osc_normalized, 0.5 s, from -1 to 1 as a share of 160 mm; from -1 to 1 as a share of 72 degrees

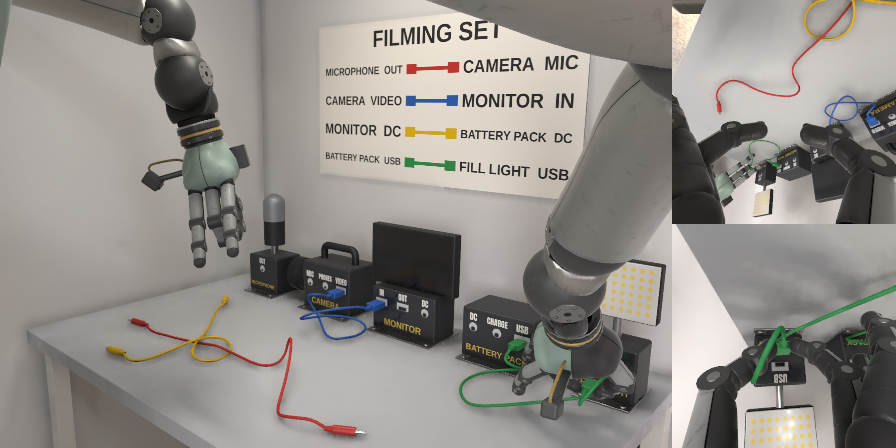R 726 -258 46, 66 11 -74, -16 99 0, 10, tips 0 -15 144, 23 78 145, 0 13 146, -23 79 145. L 526 173 195, 18 -19 -97, 77 64 1, 29, tips 0 24 129, 23 -99 132, 0 -22 131, -23 -103 129. Base. Camera -12 -515 395, 72 66 -20, 68 -74 0

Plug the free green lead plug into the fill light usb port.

[0.016, -0.003, -0.011, 0.000, 0.000, 0.000, 1.00, 0.000, 0.000, 0.000, 0.000, 0.000, 0.000, 0.000, 0.000, 0.000, 0.000, 0.000, 0.000, -0.006, -0.001, -0.004, 0.000, 0.000, 0.000, 0.55, 0.000, 0.000, 0.000, 0.000, 0.000, 0.000, 0.000, 0.000, 0.000, 0.000, 0.000, 0.000, 0.000, 0.000, 0.000]
